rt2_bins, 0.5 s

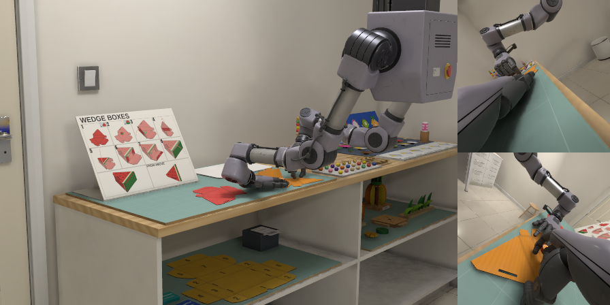R 488 -135 815, -1 13 -99, -6 99 13, 34, tips 15 13 111, 24 79 112, 5 44 74, -11 40 66, -27 37 59. L 479 47 758, -5 -39 -92, 4 92 -39, 29, tips 56 -104 74, 30 -143 97, 5 -153 102, -20 -145 97, -44 -122 85. Base. Camera -736 1781 1297, 62 -77 -17, -78 -63 0

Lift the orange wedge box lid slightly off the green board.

0 128 128 134 128 128 128 166 129 128 128 128 128 128 128 128 128 128 128 128 128 128 128 128 128 128 128 128 128 216 128 128 128 128 128 128 128 128 128 128 128 128 128 128 128 128 128 128
